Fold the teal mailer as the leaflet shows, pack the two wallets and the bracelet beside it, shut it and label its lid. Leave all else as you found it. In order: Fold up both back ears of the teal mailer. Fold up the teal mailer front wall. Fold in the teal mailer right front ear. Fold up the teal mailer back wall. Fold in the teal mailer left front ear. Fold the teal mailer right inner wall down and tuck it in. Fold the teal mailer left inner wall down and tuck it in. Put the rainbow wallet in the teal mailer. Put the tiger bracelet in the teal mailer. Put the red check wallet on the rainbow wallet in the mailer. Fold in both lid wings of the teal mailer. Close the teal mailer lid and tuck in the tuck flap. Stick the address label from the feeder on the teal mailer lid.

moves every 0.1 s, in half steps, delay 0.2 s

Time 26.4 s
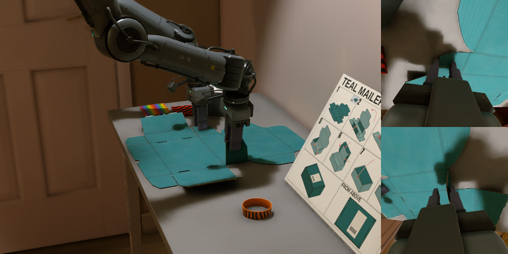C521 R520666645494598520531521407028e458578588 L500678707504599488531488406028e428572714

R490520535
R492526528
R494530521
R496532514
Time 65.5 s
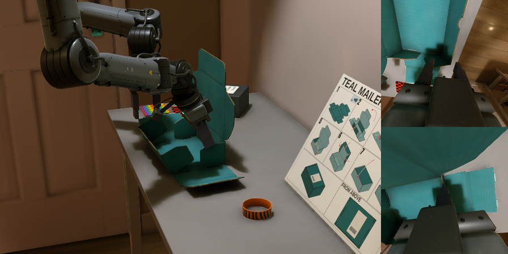C521 R506662635537592513531501405000e436583557 L462654673499600499405499468050e399582714

L530504528499498498500
L537504537501496497500
L532508534
L524514528500498500500
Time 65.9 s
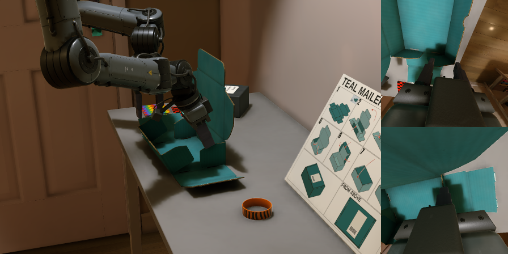C521 R506662635537592513531501405000e437583557 L466655677500600499405500467050e401581716

L513518521
L507516510
L506514505
L512514505
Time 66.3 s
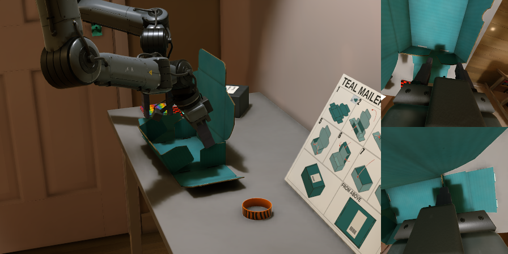C521 R506662635537592513531501405000e437583557 L470658683500600500406500466059e404580719

L521512508
L526514509
L526516511
L524518509
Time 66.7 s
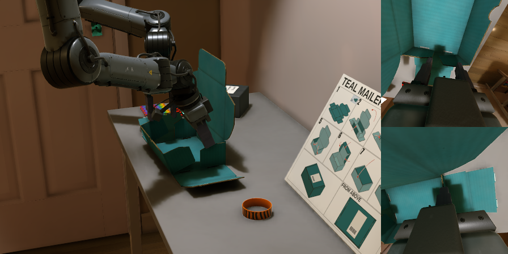C521 R506662635537592513531501405000e437583557 L474660684500600500406500466059e407579720

L521518508
L512516505
L508518504
hold
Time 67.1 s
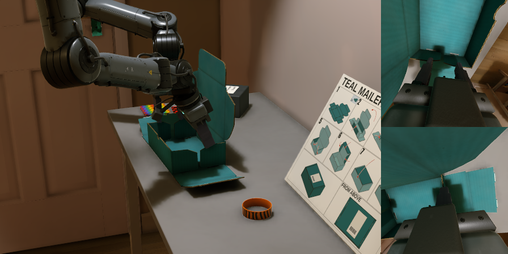C521 R506662635537592513531501405000e437583557 L477662685500600499406499467055e410578720

hold
R508492487501498502500
R511472474504498505500
R517470448510498512500
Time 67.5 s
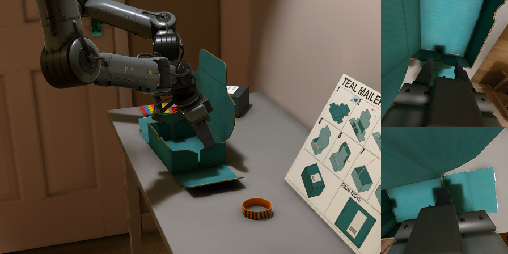C521 R506662635537592513531501405000e436583557 L478662685501600499406500467055e410578720

R522482422518496517500
R526496402521496521500e460504506
R525504394521496521500e496502508
R525510394524494522500e528498502
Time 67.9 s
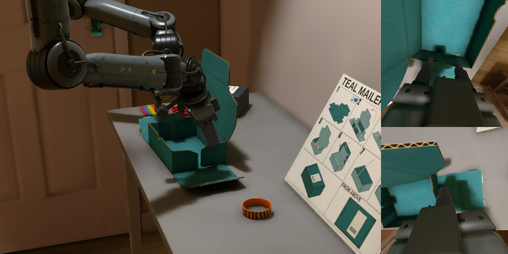C521 R509657622527594523532513406000e427584556 L478662685502600500406502466057e409578721

R522516403524494522500
R518526423523496520500
R514540445522496516500
R507548470518498509500
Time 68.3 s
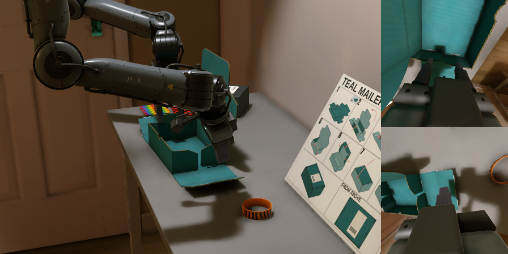C521 R514660600511591539532534412000e436582554 L478662685502600500406502466057e409578721

R505544490512500505500
R502528499505500503500
hold
R501500497
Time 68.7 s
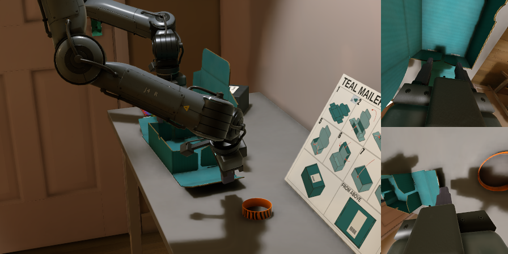C521 R515670595504586551530547417000e444580554 L478662685502600500406502466057e409578721

R501500497500500500500
R502500499
hold
hold
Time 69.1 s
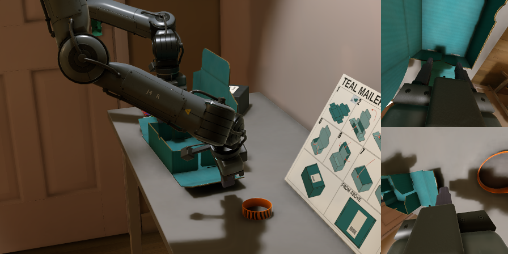C521 R515670594504586551530547417000e444580554 L478662685502600500406502466057e409578721

hold
R504498501
R506498500
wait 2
R499516511
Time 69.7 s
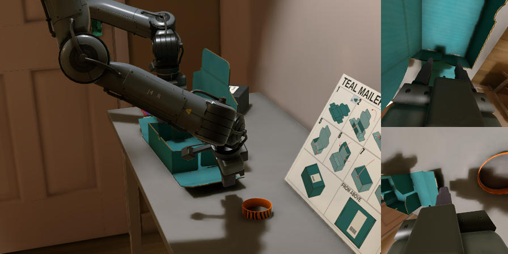C521 R516670595504586551530547417000e445580554 L478662685502600500406502466057e409578721

R495532523
R494524527
R496504522
R495490518
